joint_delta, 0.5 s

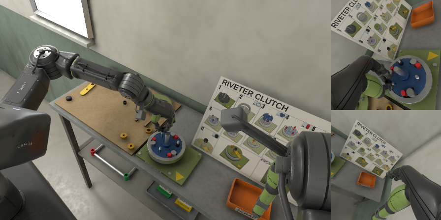R joints 6 124 38 99 -61 87 -152, 358 -339 382, 0 0 -100, 100 0 0, 96, tips 15 -12 123, 21 106 124, 4 106 125, -13 107 122, -28 104 102. L joints 107 34 -99 105 81 -56 40, 499 33 109, 1 -1 -100, -79 61 -1, 7, tips 15 -34 124, 23 -55 126, 6 -57 125, -10 -43 56, -22 -42 51. Torso joints 324. Base. Camera 79 -305 736, 56 44 -70, 67 -74 7

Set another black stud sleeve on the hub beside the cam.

L488501495505483508509493t500491498i499505498m500504498r500500500l500500500 B500500500
